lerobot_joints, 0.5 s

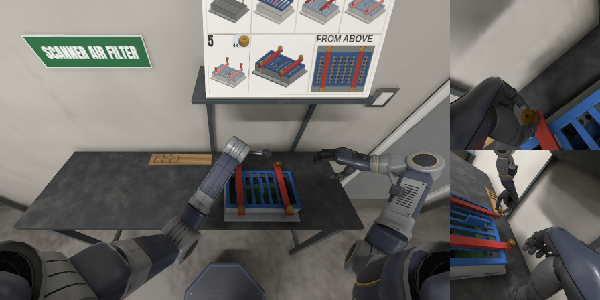R joints 63 38 -21 77 76 -106 -73, 453 -378 181, 21 31 -93, 53 76 38, 65, tips 15 7 124, 21 86 126, 4 87 125, -12 87 122, -28 89 109. L joints -32 35 -4 76 -16 -79 30, 546 -63 110, 0 0 -100, -100 9 0, 11, tips 16 -28 125, 16 -64 125, 6 -45 62, -10 -43 56, -22 -41 51. Torso joints 686. Base. Head 0 49. Camera 112 -2 685, 66 0 -75, 0 -100 0
{"right_j1.pos": 62.5, "right_j2.pos": 37.7, "right_j3.pos": -20.5, "right_j4.pos": 77.4, "right_j5.pos": 76.2, "right_j6.pos": -106.3, "right_j7.pos": -72.6, "right_grip.pos": 67, "right_thumb_x.pos": 14.6, "right_thumb_y.pos": 6.9, "right_thumb_z.pos": 124.4, "right_index_x.pos": 20.7, "right_index_y.pos": 86.2, "right_index_z.pos": 125.6, "right_middle_x.pos": 4.2, "right_middle_y.pos": 86.6, "right_middle_z.pos": 125.2, "right_ring_x.pos": -12.5, "right_ring_y.pos": 86.8, "right_ring_z.pos": 121.9, "right_little_x.pos": -27.9, "right_little_y.pos": 89.1, "right_little_z.pos": 109.3, "left_j1.pos": -32.3, "left_j2.pos": 35.5, "left_j3.pos": -4.2, "left_j4.pos": 75.9, "left_j5.pos": -16.1, "left_j6.pos": -79.2, "left_j7.pos": 29.7, "left_grip.pos": 12, "left_thumb_x.pos": 15.8, "left_thumb_y.pos": -28.0, "left_thumb_z.pos": 124.6, "left_index_x.pos": 15.5, "left_index_y.pos": -63.6, "left_index_z.pos": 125.3, "left_middle_x.pos": 6.5, "left_middle_y.pos": -44.9, "left_middle_z.pos": 62.2, "left_ring_x.pos": -10.4, "left_ring_y.pos": -42.7, "left_ring_z.pos": 56.2, "left_little_x.pos": -21.8, "left_little_y.pos": -41.3, "left_little_z.pos": 51.0, "t1.pos": 686.3, "forward.pos": 0.0, "left.pos": 0.0, "turn_left.pos": 0.0, "pan.pos": 0.1, "tilt.pos": 48.7}

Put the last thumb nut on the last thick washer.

{"right_j1.pos": 62.5, "right_j2.pos": 37.7, "right_j3.pos": -20.5, "right_j4.pos": 77.4, "right_j5.pos": 76.2, "right_j6.pos": -106.3, "right_j7.pos": -72.6, "right_grip.pos": 67, "right_thumb_x.pos": 14.5, "right_thumb_y.pos": 6.4, "right_thumb_z.pos": 124.3, "right_index_x.pos": 20.7, "right_index_y.pos": 85.9, "right_index_z.pos": 125.6, "right_middle_x.pos": 4.3, "right_middle_y.pos": 86.6, "right_middle_z.pos": 125.1, "right_ring_x.pos": -12.5, "right_ring_y.pos": 86.6, "right_ring_z.pos": 121.8, "right_little_x.pos": -27.9, "right_little_y.pos": 89.5, "right_little_z.pos": 109.0, "left_j1.pos": -32.3, "left_j2.pos": 35.1, "left_j3.pos": -4.3, "left_j4.pos": 75.7, "left_j5.pos": -16.1, "left_j6.pos": -78.7, "left_j7.pos": 29.9, "left_grip.pos": 0, "left_thumb_x.pos": 17.1, "left_thumb_y.pos": -41.7, "left_thumb_z.pos": 121.2, "left_index_x.pos": 17.3, "left_index_y.pos": -51.1, "left_index_z.pos": 121.6, "left_middle_x.pos": 6.5, "left_middle_y.pos": -44.9, "left_middle_z.pos": 62.1, "left_ring_x.pos": -10.7, "left_ring_y.pos": -43.0, "left_ring_z.pos": 56.1, "left_little_x.pos": -21.4, "left_little_y.pos": -41.3, "left_little_z.pos": 50.9, "t1.pos": 686.3, "forward.pos": -0.1, "left.pos": -0.1, "turn_left.pos": 0.0, "pan.pos": 0.0, "tilt.pos": 48.7}
